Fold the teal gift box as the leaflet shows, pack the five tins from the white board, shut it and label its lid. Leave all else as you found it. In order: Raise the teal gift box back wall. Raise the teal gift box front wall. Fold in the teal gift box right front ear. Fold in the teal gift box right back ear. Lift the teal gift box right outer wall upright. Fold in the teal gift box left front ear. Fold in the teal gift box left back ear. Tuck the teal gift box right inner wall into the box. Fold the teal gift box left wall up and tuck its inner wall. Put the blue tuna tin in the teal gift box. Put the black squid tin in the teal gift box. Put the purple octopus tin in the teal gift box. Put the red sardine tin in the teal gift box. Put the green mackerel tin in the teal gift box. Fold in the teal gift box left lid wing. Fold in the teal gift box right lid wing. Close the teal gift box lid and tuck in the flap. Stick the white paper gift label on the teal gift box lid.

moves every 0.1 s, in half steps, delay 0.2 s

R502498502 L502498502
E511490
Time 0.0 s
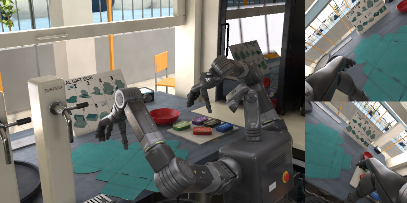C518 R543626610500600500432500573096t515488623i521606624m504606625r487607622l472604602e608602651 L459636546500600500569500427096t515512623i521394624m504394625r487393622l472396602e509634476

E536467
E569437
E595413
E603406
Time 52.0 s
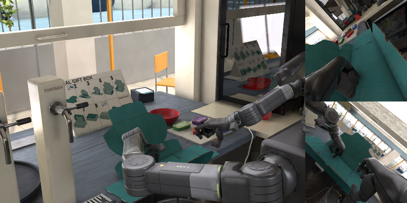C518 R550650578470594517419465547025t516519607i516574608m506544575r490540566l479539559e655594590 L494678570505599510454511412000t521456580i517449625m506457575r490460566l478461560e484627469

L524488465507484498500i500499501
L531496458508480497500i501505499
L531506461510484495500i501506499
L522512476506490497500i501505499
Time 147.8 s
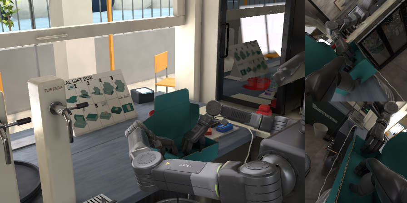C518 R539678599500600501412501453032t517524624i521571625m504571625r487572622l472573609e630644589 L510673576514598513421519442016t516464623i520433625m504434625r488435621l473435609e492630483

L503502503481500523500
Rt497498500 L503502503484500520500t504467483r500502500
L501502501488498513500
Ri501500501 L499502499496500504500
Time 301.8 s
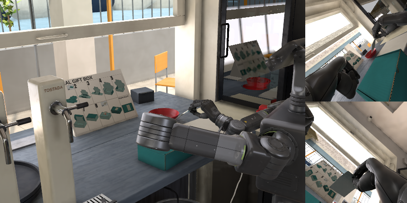C518 R534637624430523568474404506000t515542622i521551624m504551624r489545619l473550610e637647639 L497646590491583555498555417000t521456580i517453624m506457575r490460566l478462560e497591471

R452518432504498504500i498479489e422534469 L487494546470530496500
R458524443504498504500e436534469 L488494547470530496500
R462524453504498504500e447530469 L488496547473530496500
R468522461i497480490e457524473 L490496543474526498500
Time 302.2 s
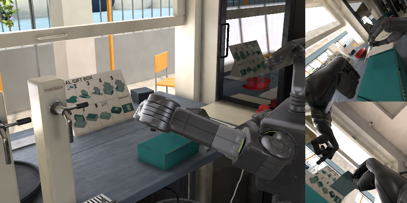C518 R524641610428519567477403503000t515542623i522552625m504551624r489545619l473550610e621655633 L494645599503592538481538409000t521456580i517453624m506457575r490460566l478462560e500586487

R481512476 L493494524484516499500
hold
hold
hold
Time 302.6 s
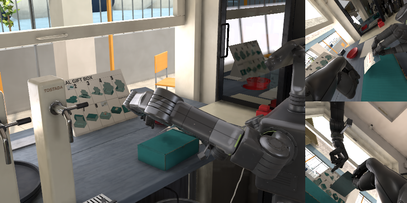C518 R520644605428518567478403502000t515542623i522551625m504551624r489545619l473550610e616658629 L492645604509596526470527409000t521456580i517453624m506457575r490460566l478462560e503587499

hold
hold
hold
R501498501
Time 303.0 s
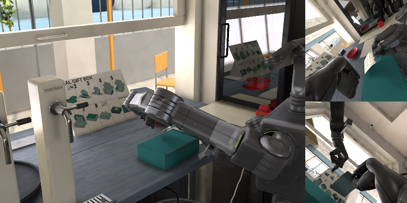C518 R520644605428518567478403502000t515542623i522551625m504551624r489545619l473550610e616658629 L492645604508596526470528409000t521456580i517453624m506457575r490460566l478462560e503587499

R503496500
hold
hold
L501498499
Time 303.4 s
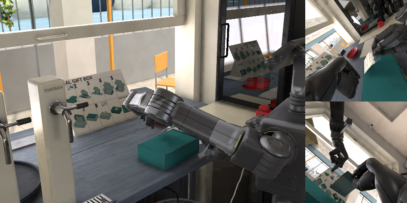C518 R520644605428518567478403502000t515542623i522551625m504551624r489545619l473550610e616658629 L492645604508596526470527409000t521456580i517453624m506457575r490460566l478462560e503587499

hold
R501506499497504503500
R503516497494508506500
R503524494493510507500
R504524493493510507500
R504520496
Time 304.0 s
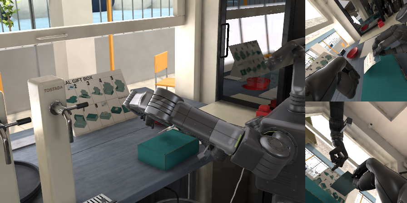C518 R520646605429518569480402505000t515542623i522551625m504551624r489545619l473550610e615661627 L492645604508596526470527409000t521456580i517453624m506457575r490460566l478462560e503587499

R504516496496504502500
R506512497494502494500
R507512493488500489500 L503498500
R510512493486500483500e501498501 L511502508500504500500
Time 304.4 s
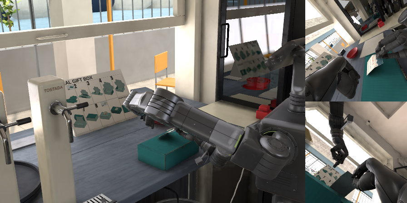C518 R521650604432519571483402509000t515542623i522551625m504551624r489545619l473550610e614664624 L492645604508596526470528409000t521456580i517453624m506457575r490460566l478462560e503587499

R508512491484500482500 L523510525500508500500
R507512493484500482500t504526488i497480489m501488493 L530516535500510500500
R507514496483500483500 L532518539500510500500
R507512496483500483500 L530516535500508500500e505534532
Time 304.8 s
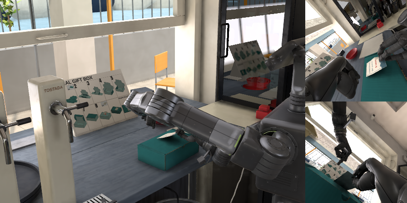C518 R522653603435533568472406518000t515542623i522551625m504551624r489545619l473550610e614664624 L495647607510596526467527410000t521456580i517453624m506457575r490460566l478462560e504590504

R506512494483500483500t503526487m503492495 L529516531500506500500
R503512494486500483500 L525516524
R503510497487500485500 L522512521
R503508497490500490500i498479488m502490494 L522516518
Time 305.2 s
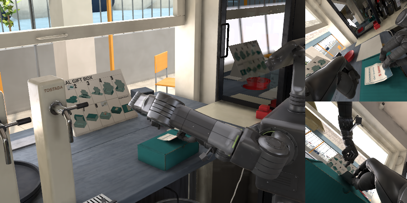C518 R523657602439548564462412529000t516542623i521552625m502551624r489545619l473550610e614666624 L500650614511596525463527411000t521456580i517453624m506457575r490460566l478462560e505595510

Re497494503 L519516518
R501500499499500499500 L514510511
L509504505
Rt502526487m502491495r500497498
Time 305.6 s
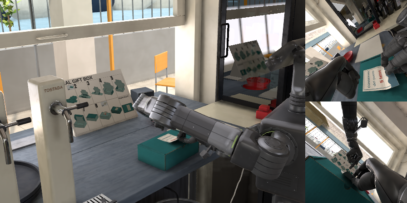C518 R523659602442554561457416534000t516542623i521552625m502551624r488547620l473550610e613665624 L504654618511596525462527411000t521456580i517453624m506457575r490460566l478462560e506597513

hold
hold
hold
hold
